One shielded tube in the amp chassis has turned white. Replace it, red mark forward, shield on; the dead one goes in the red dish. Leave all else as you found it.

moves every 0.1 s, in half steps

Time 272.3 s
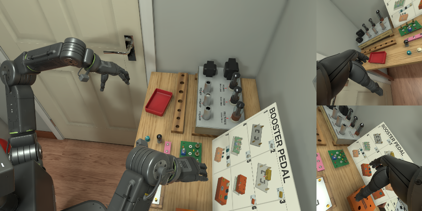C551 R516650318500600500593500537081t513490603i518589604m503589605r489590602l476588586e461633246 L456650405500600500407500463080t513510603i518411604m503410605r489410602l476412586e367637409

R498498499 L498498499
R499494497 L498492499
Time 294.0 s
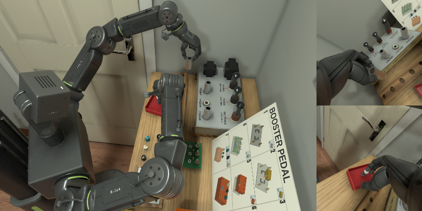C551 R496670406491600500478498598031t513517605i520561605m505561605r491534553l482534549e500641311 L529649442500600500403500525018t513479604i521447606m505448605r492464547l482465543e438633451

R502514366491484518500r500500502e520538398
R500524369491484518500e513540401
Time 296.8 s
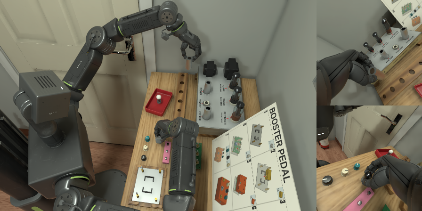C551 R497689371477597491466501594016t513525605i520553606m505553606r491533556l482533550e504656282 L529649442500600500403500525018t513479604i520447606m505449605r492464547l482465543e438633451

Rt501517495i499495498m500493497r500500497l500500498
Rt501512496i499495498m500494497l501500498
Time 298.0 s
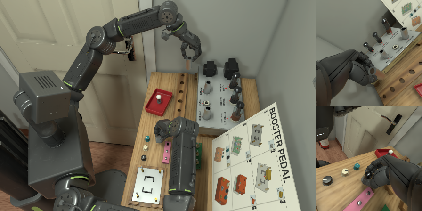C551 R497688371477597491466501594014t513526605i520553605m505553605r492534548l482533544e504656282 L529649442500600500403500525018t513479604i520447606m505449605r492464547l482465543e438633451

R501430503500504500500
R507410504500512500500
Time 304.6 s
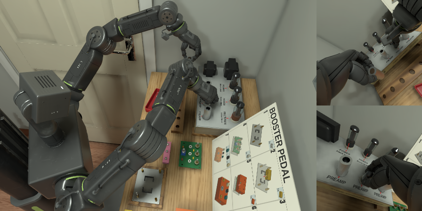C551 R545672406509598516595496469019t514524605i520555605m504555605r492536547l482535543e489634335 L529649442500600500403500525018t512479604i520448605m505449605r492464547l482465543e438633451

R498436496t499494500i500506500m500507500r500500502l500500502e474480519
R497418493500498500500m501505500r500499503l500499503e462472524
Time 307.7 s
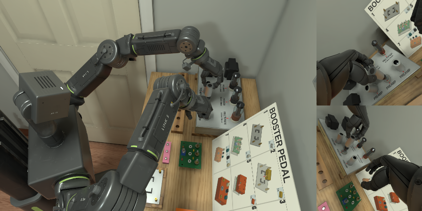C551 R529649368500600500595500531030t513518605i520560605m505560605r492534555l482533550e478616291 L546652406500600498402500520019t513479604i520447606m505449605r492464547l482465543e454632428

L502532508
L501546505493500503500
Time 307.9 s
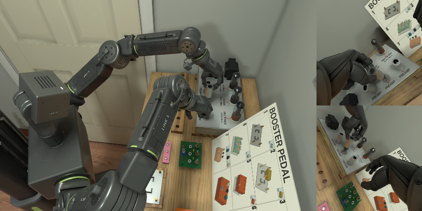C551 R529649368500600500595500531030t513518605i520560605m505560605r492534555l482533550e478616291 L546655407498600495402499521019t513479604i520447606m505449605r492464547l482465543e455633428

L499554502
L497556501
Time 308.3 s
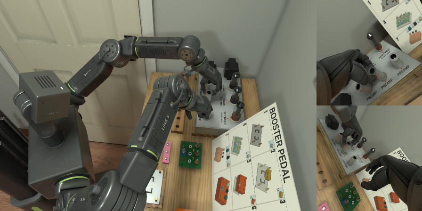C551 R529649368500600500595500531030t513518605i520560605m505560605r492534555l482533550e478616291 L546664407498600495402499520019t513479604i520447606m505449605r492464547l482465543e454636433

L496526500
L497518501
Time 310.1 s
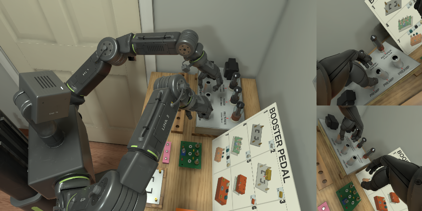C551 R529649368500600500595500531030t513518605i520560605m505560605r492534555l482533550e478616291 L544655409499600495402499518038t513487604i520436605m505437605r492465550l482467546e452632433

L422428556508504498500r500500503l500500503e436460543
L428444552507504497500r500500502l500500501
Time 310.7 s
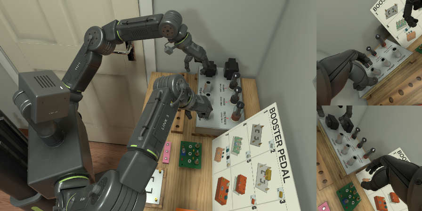C551 R529649368500600500595500531030t513518605i520560605m505560605r492534555l482533550e478616291 L532645418501600500402501520037t513486604i520436605m505436605r492466555l482467550e441626441

hold
hold
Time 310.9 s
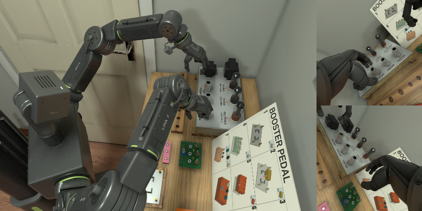C551 R529649368500600500595500531030t513518605i520560605m505560605r492534555l482533550e478616291 L531645418500600500402500520037t513486604i520436605m505436605r492466555l482467550e440626441

hold
hold
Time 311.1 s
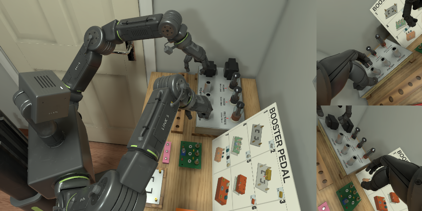C551 R529649368500600500595500531030t513518605i520560605m505560605r492534555l482533550e478616291 L531645418500600500402500520037t513486604i520436605m505436605r492466555l482467550e440626441

hold
hold
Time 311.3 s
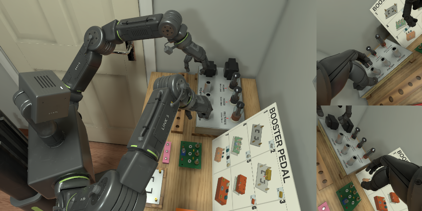C551 R529649368500600500595500531030t513518605i520560605m505560605r492534555l482533550e478616291 L531645418500600500402500520037t513486604i520436605m505436605r492466555l482467550e440626441

hold
hold
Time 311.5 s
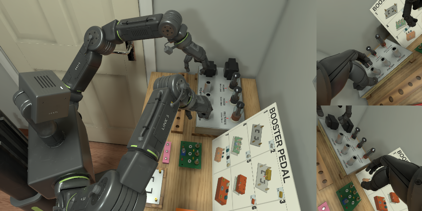C551 R529649368500600500595500531030t513518605i520560605m505560605r492534555l482533550e478616291 L531645418500600500402500520037t513486604i520436605m505436605r492466555l482467550e440626441

done
